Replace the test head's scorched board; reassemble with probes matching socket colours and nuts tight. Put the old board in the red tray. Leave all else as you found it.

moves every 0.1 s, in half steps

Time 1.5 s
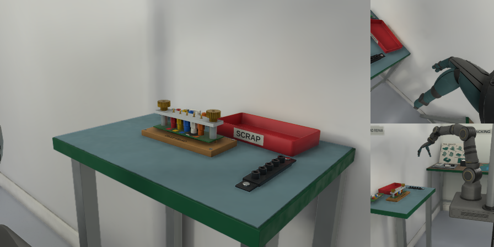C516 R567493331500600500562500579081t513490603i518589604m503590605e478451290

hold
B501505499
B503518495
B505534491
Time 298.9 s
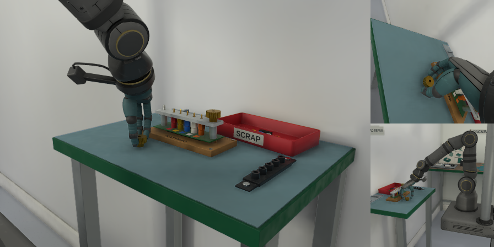C516 R480545392500600500514500599032t513516604i520562605m505560606e446457308

Rt500504500i500496500m500494499
Rt500504500i500496500m500495500
Rt500504500i500496500m500495500
Rt500499500i500496500m500501500
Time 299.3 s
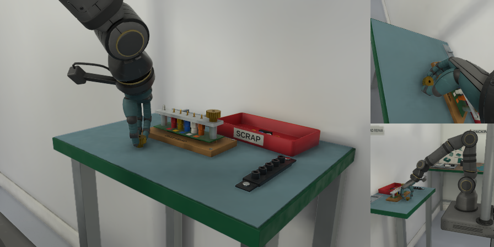C516 R480545392500600500514500599023t513520605i520556605m505555606e446457308

Ri500496500
Ri500496500
Rt500505499i500500499m500497499
Rt500510498i500499499m500495499
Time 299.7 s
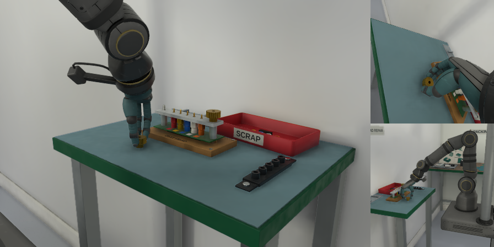C516 R480545392500600500514500599023t513519604i520553605m505555605e446457308

Rt500508499m500496499
R503492501500498500500t500507499i499497500m500496499
R504480503500494500500t501508498i499496499m500495498
R506470508500486500500t501509498
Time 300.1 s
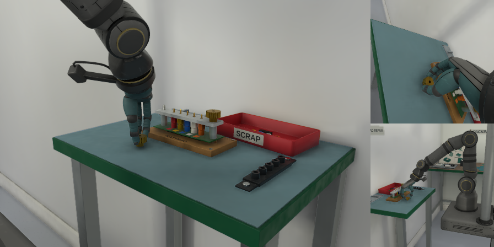C516 R480544392500600500514500599020t513521604i520554605m506555605e446457307

R509466513500474500500i500495499m499494498
R512466521500464500500i500496499
R515470526501456502500
R516470528501454502500t500510498i499496499m500494498
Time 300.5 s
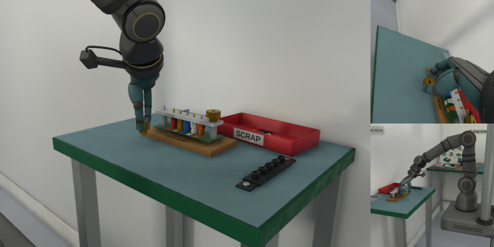C516 R481538395500600499495501600020t513521604i520553605m505554605e448457310

R516470528500452500500t500512497i499495499
R516470528500452500500t500513497m500493498
R516470528500452500500t501514496i499494498m500493497
R516472528500452500500m500492497
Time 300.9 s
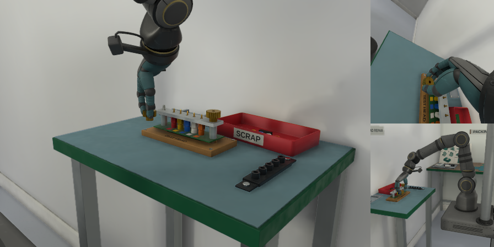C516 R484533400500600499467501594019t513522604i520553605m505554605e454458316

R515470526500452500500
R515470526500452500500
R515470526501452502500
R516472528500452500500
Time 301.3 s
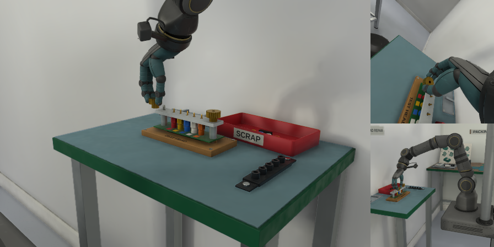C516 R486528404500600499442501581019t513522604i520553605m505554605e461461323

R516474528500454500500
R515484526500454500500
R515500526501454502500
R513512522501458502500
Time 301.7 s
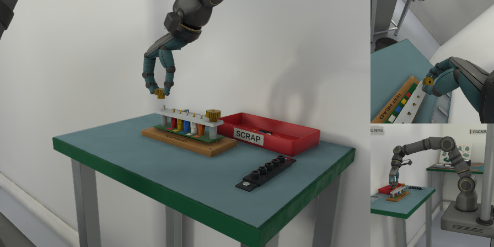C516 R489525409500600499422501562019t513522604i520553605m505554605e468466331

R511518517500468500500
R505514511500480500500
hold
hold
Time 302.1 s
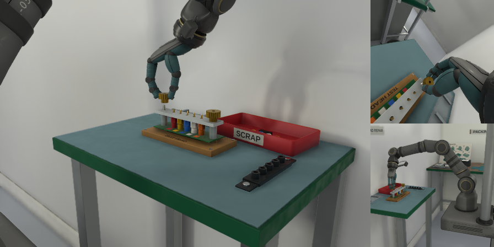C516 R490528411500600499413501550019t513522604i520553605m505554605e472471336

hold
hold
R499500498504502500500
R498502496508500498500
R498504496
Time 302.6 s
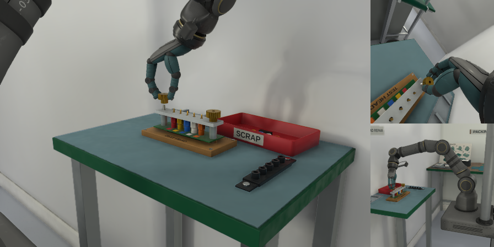C516 R490528411500600501414500550019t513522604i520553605m505554605e472470335

R499506498
R500506500
R500506500
R500508500
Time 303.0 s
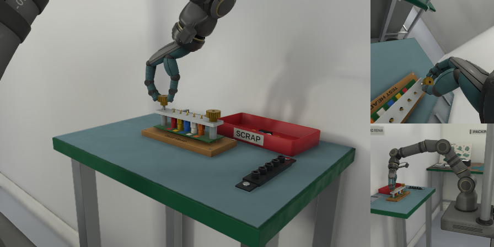C516 R489530411501600503413499550019t513522604i520553605m505554605e471470335

R502508499t500513497i499495499
R502508499
R501508497
hold
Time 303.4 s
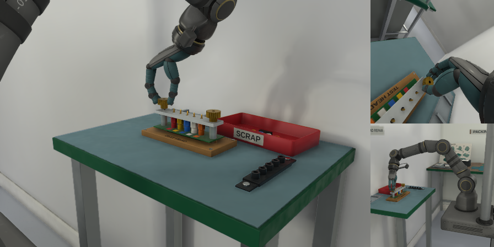C516 R489531411501600503413499550019t513522604i520553605m506554605e472470335

hold
hold
R501500502501538502500
R501500502501578502500
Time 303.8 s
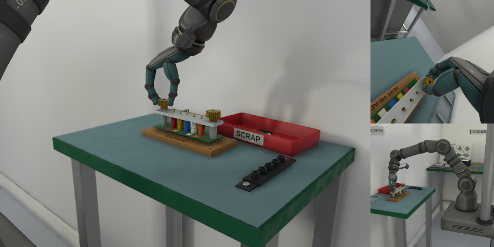C516 R489531411501600503415499553019t513522604i520553605m506554605e471469334

R501500502502614504500
R501500502502630504500
R503500501502634504500
R503502501500630504500
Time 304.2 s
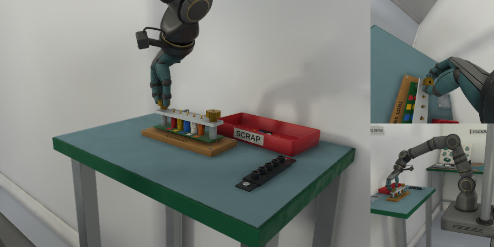C516 R489531411501600502470498595019t512522604i520552605m506554605e460461323

R504502500502618504500
R504502500502604504500
R503500501501592502500t503513497m499491496
R503502501501588502500
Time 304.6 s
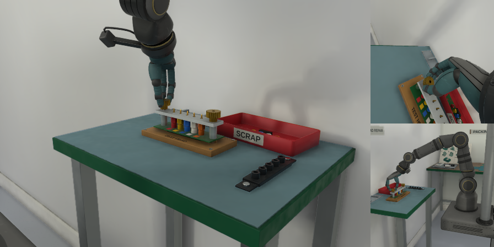C516 R489531412500600502533498594019t512522604i520553605m506555605e452459318

R503502501501590502500
R504500500500594500500
R504500500500602500500
R506500499500618500500
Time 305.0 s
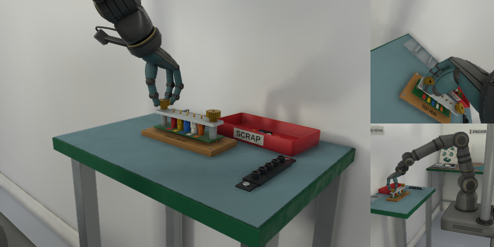C516 R490531412499600503577499564019t512523604i520553605m505555605e451459320

R506500499500632500500
R506500499500642500500
R506500499498644501500
R505500497499644503500
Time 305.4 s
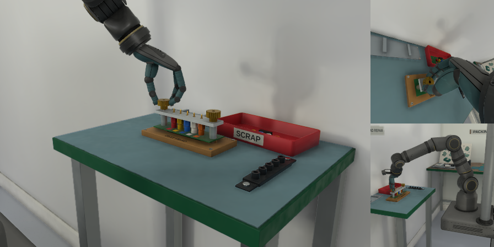C516 R490531412500600504600500491019t513522605i520553605m505554605e450464335

R504500496499640503500
R503500496499632503500
R501500497497606504500
R501500497496566502500
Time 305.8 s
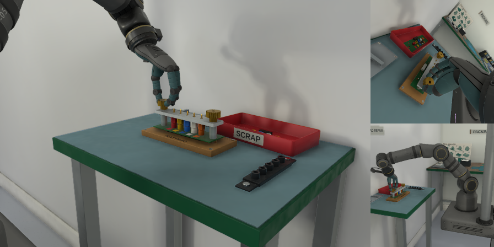C516 R491531411501600504566502425019t513522605i520552605m505554605e453476352

R501500497498530501500
hold
hold
hold
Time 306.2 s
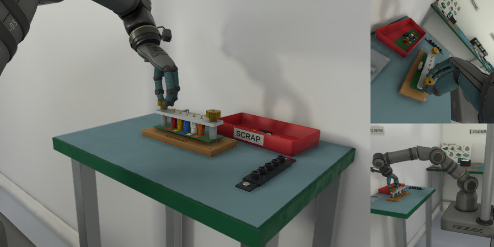C516 R490532411501600503556502417019t513522605i520553605m505554605e454479354

R500500500496494502500t500508498i500497499m500496498
R498500501495484503500t500501500i500499500m500499500
R496498502495452503500t500499500i500501500m500501500
R498498501496418502500t500498500i500502500m500502500
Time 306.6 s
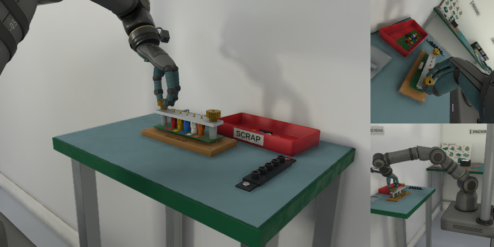C516 R490532411500600501563501422021t513521605i520554606m505555605e453478354

R497500499498386501500t500498500i500502500m500502500
R499500498500368500500t500497500i499502500m500502500
R499498498502360499500t500496500i500507500m500506500
R501498497502358499500
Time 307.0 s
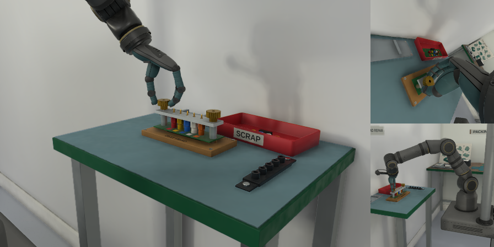C516 R490532411499600500598501482028t513518605i520558606m505558605e450466338

R501500497500358500500
R499500498500360500500t499500500
R500500500501372502500
R500498500503386501500
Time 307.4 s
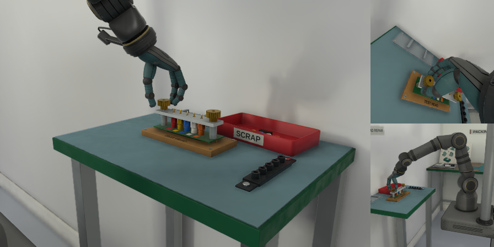C516 R489532411499600499580501559034t513516605i520562606m505562605e451459322

R503498501503400501500
R504498500503406501500
R505498502502408499500
R505498502502406499500
